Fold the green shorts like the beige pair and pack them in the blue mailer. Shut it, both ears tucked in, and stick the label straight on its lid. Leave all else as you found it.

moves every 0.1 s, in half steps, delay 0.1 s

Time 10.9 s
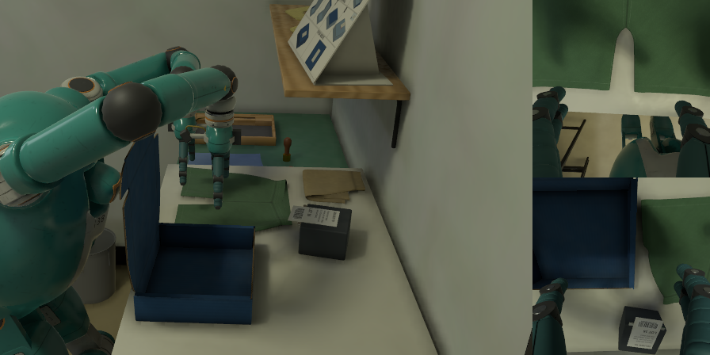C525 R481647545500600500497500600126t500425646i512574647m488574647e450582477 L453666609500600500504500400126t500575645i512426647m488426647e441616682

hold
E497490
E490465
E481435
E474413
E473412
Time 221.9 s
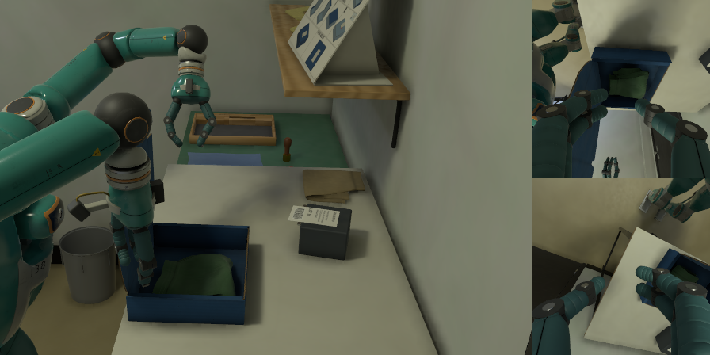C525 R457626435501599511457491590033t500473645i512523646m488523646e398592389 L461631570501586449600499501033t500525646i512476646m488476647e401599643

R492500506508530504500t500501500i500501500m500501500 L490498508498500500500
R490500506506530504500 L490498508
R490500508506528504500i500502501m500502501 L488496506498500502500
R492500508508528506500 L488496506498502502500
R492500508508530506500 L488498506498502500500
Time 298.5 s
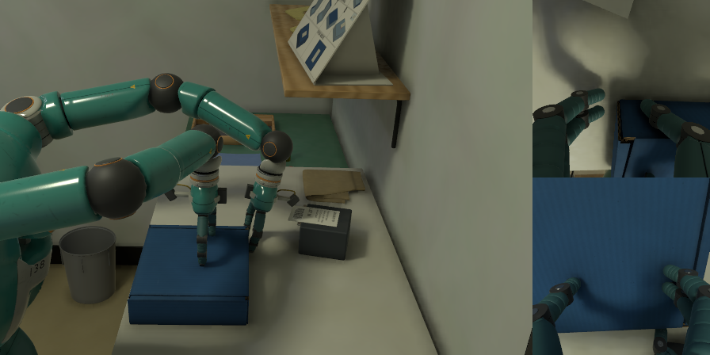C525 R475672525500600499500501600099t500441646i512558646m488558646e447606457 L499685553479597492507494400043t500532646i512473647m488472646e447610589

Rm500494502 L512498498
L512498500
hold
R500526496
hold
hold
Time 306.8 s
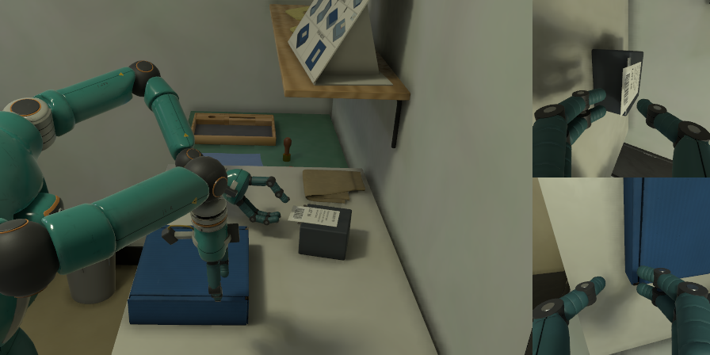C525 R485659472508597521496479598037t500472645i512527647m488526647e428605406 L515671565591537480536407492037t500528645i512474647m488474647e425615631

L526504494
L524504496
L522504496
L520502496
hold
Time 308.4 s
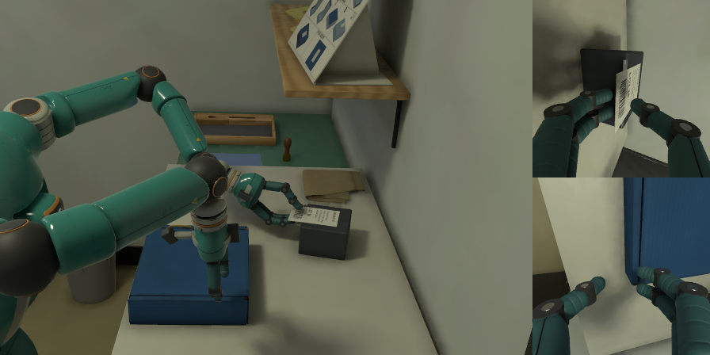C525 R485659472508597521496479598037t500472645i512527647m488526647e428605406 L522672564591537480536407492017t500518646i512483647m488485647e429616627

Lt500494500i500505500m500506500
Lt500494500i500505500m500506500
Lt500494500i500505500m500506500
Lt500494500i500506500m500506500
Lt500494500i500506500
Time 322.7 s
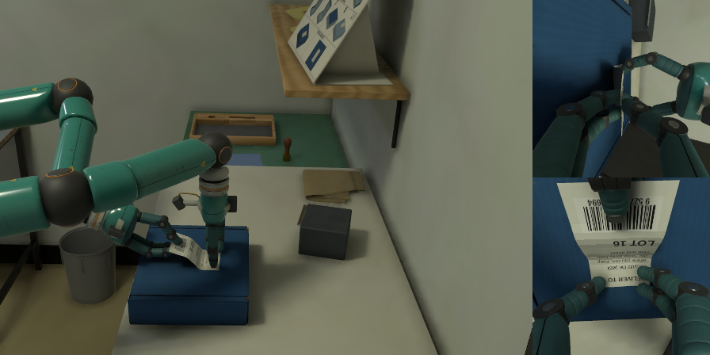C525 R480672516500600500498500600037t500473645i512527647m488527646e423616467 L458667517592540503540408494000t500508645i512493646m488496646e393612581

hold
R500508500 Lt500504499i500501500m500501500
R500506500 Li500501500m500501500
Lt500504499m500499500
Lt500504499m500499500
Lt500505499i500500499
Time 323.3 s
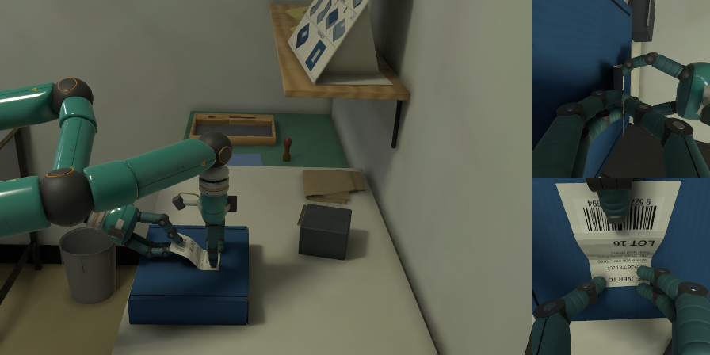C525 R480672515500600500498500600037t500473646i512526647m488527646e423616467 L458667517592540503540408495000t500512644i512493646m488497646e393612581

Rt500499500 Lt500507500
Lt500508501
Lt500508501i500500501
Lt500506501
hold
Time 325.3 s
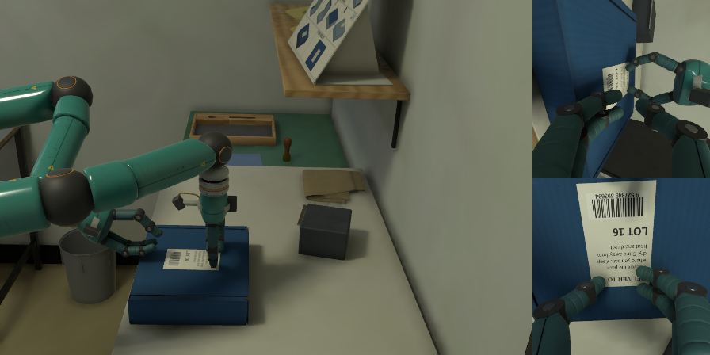C525 R480672516500600500498500600037t500472646i512526647m488526646e423616467 L446666517592540503540408495014t500526646i512493646m488496646e393611582

hold
R498508500i500502501
R494506499
R490506499
R488506499
R488506499i500502500
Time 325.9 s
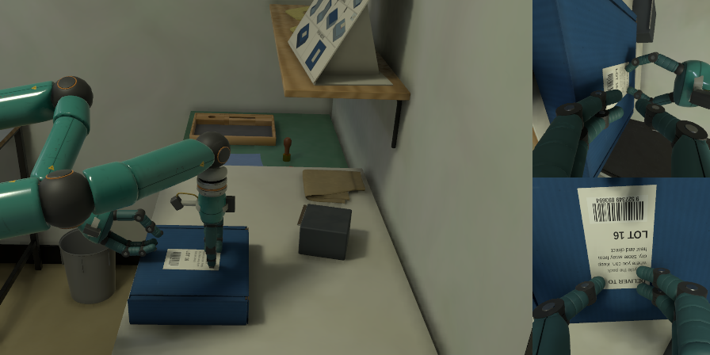C525 R479672515500600500498500600037t500472646i512526647m488526646e424616465 L447666517592540503540408495014t500526646i512493646m488496646e393611582

R488506499 L500500500
R489506501
Ri500502501
hold
hold
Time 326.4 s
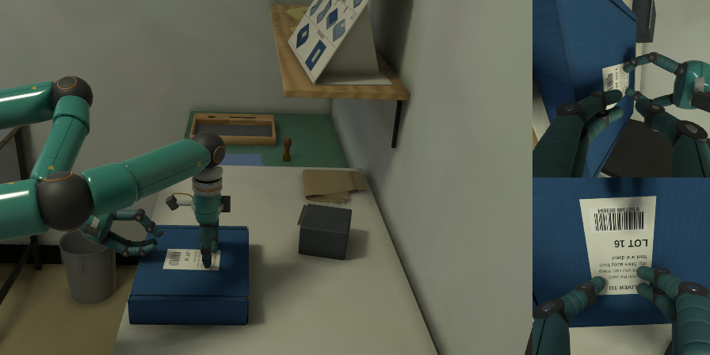C525 R477672515501600500498500600038t500472646i512527646m488526646e424615462 L447666517592540503540408495014t500526646i512493646m488496646e393611582

Rt500501500 L499480512t500499500i500483501m500480500
L498462524t500508500i500475501m500477500
L496456530t500516500i500469501m500471501
L497460534t500524500i500472500m500469500
L498466539t500527500i500470500m500467500
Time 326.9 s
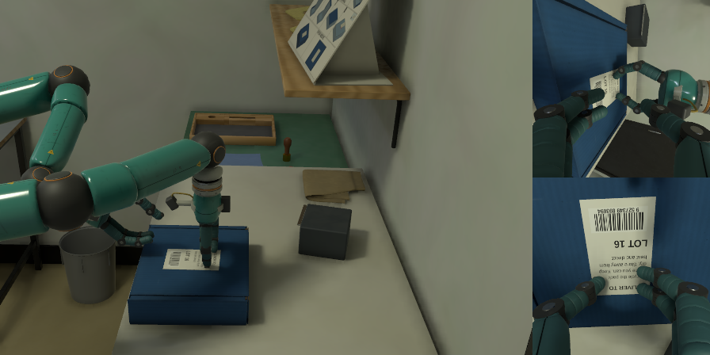C525 R477672515500600500498500600037t500472646i512527647m488526646e424615462 L446658522592540503540408495049t500536646i512468647m488472647e391606587

L501474544t500521499i500475499m500472499e475474541
L502476550t500514499
L500476556
L499474560
L500476564498500501500i500499500
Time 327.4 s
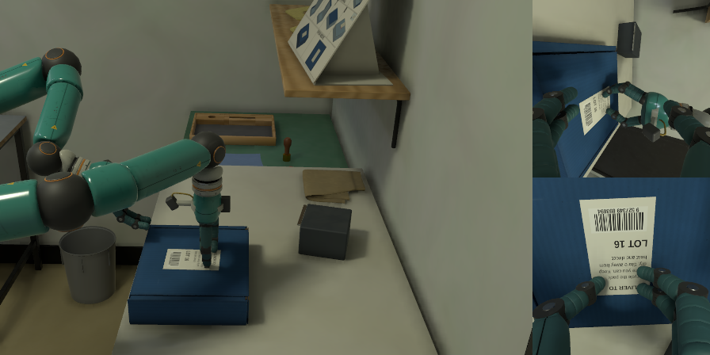C525 R477672515500600500498500600037t500472646i512527647m488526646e424615462 L445650537592540503540408495105t500561645i512439646m488440647e380599603

L501476568497498503500
L501478575499498504500
L501480577499500504500
Rt500501500 L500482579497500505500
L503484577497498505500e434490549
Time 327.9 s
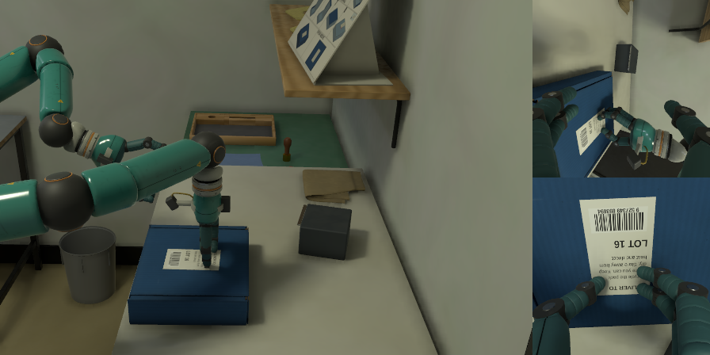C525 R477672515500600500498500600037t500472646i512527647m488526646e424615462 L445644557590543502543410497106t500562645i512439646m488439647e364596620

L503488575e438492542
L503490575499498504500
L502494573497498505500
L503492569497500503500
L503496567499500506500
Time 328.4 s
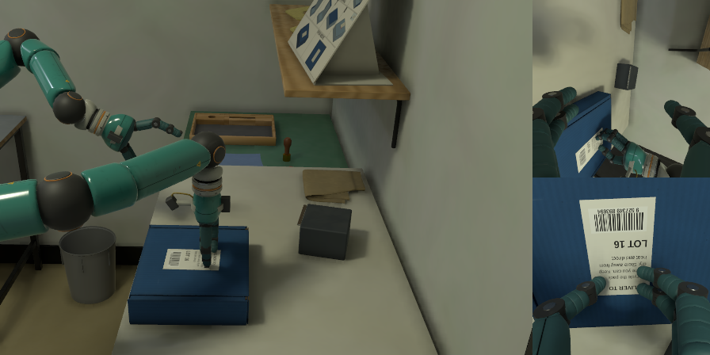C525 R477672515500600500498500600037t500473645i512527647m488526646e424615462 L446642577588547502547412500106t500562645i512439646m488439647e347596630

L503498567499498506500
Rt500499500 L503498559497498503500
L501500535
hold
Ri500502501
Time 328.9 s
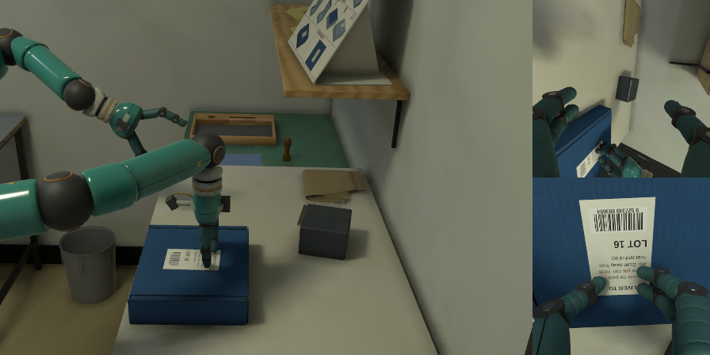C525 R477672516500600500498500600037t500472645i512526647m488526646e424615462 L446641589587549502549413502106t500562645i512439646m488439647e339597634

hold
hold
L502500500
R496506499
R490508499
R484510500
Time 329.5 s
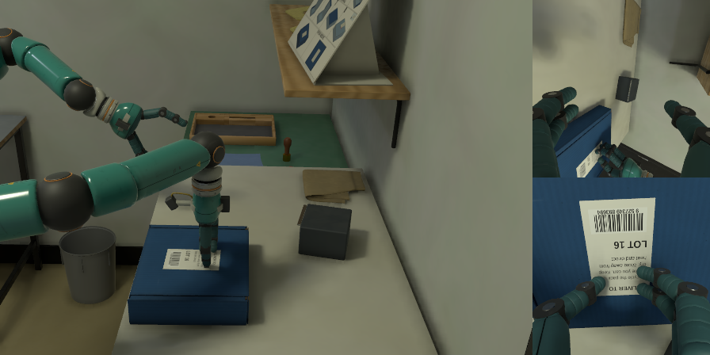C525 R476672515501600500498500600037t500472645i512526647m488526646e424615461 L446641589587549502549413502106t500562645i512439646m488439647e339597634

R480510499
R480510499
R482510499
R482510499
R480510499
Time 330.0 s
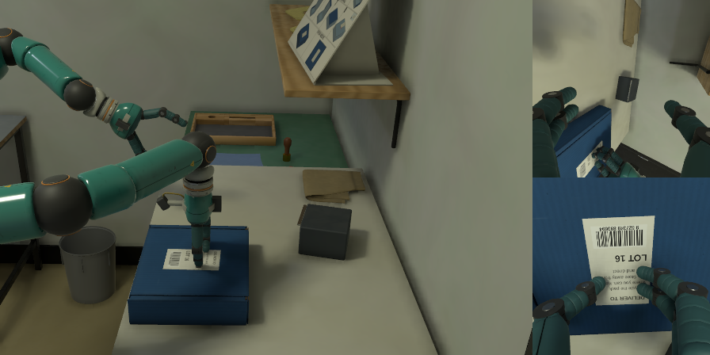C525 R472672515501600501498500600037t500472645i512526646m488526646e425614457 L446641589587549502549413502106t500562645i512439646m488439647e339597634

R480510499 L500500500
R482510499t500500501
R482510499
R480510499
R479510501
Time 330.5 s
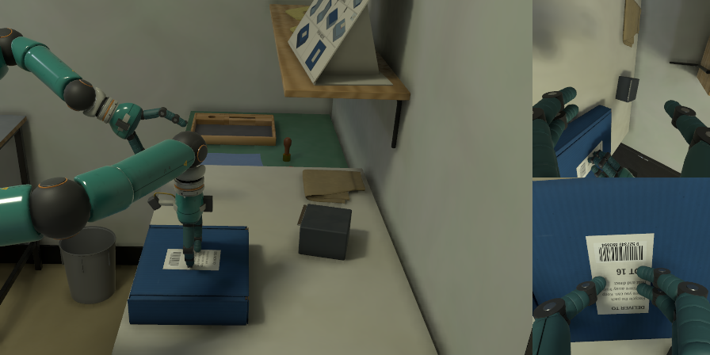C525 R468672515501600500498500600036t500473646i512527647m488526646e425614454 L446641589587549502549413502106t500562645i512439646m488439647e339597634

R479512501t500499500
R482510499
R482510499t500498500
R480510499
R480510499
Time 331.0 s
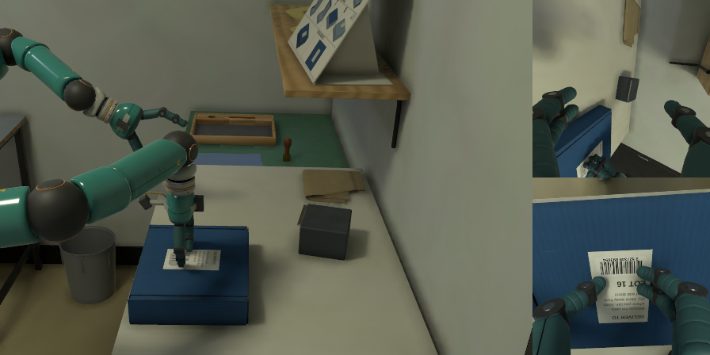C525 R463672515501600500498500600037t500472645i512527647m488526646e425613450 L446641589587549502549413502106t500562645i512439646m488439647e339597634

R482510499
R482512499
R480512499
R480510497
R484510498
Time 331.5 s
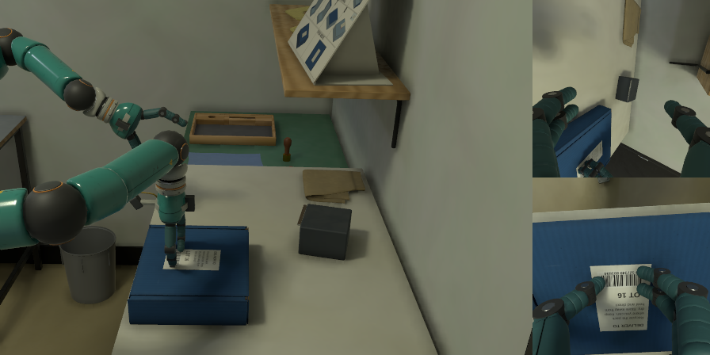C525 R458672515501600501498499600038t500472645i512527647m488526646e425613448 L446641589587549502549413502106t500562645i512439646m488439647e339597634

hold
Rt500500501
R496510499
hold
Rt500506500i500495500m500495500
R500512500
R502512500t500506499
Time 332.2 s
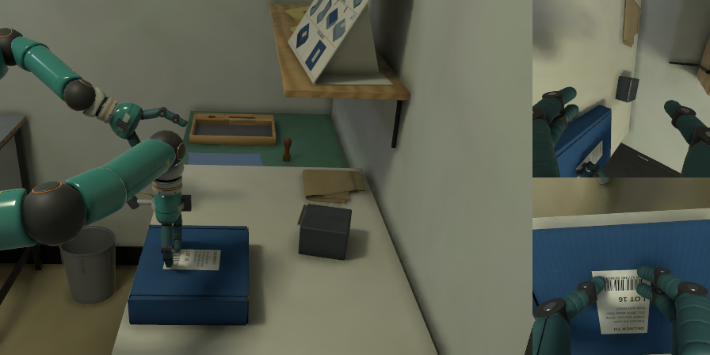C525 R457672515501600500498500600034t500474646i512525647m488523646e425613448 L446641589587549502549413502106t500562645i512439646m488439647e339597634

R504510501t500506499i500494499m500495500
R504510501t500506500i500494500m500496500
R504510499t500505500m500496500
R504510499t500505500i500496500m500496500
R506512501t500505500i500495500m500496500
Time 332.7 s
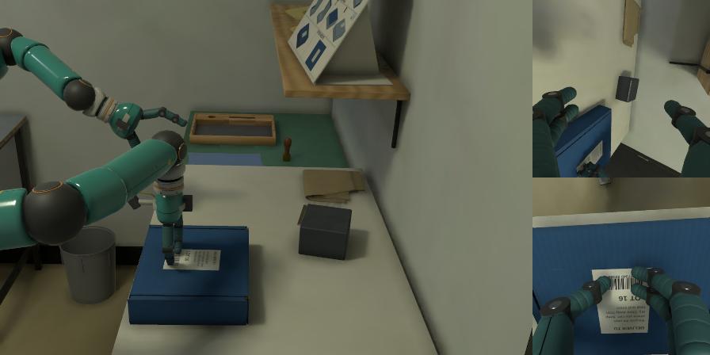C525 R458672515500600500498500600022t500480646i512519647m488518646e425613448 L446641589587549502549413502106t500562645i512439646m488439647e339597634

R506510501t500505500i500495500m500496500
R506510501t500505500i500495500m500496500
R506512501t500505500i500495500m500495500
R506512501t500505500i500501500
R508510502t500501500i500499500m500499500
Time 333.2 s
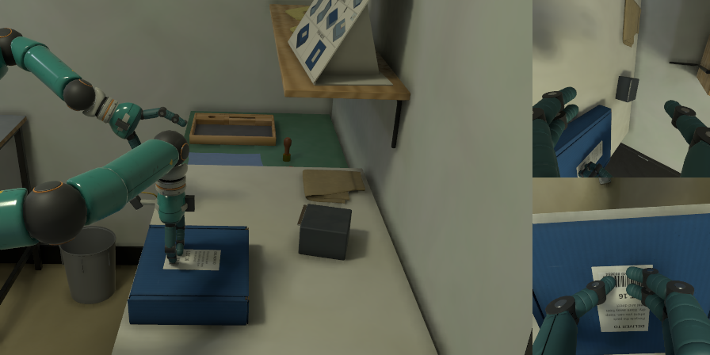C525 R459672515500600500498500600010t500485645i512513646m488512646e425613449 L446641589587549502549413502106t500562645i512439646m488439647e339597634

R512510501t500504498i500497499m500498499
R516510502t500506497i500494498m500496498
R520510501t500507497i500493498m500495498
R521508499i500496499
R521508499
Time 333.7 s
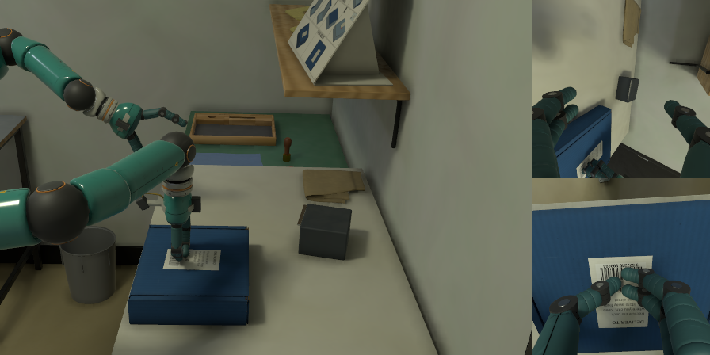C525 R463673515500600500498500600000t500493642i512507644m488506644e425614451 L446641589587549502549413502106t500562645i512439646m488439647e339597634

R521508499i500499500
R520508501m500500501
R521510499t500501501
R521510499m500500501
R523510500
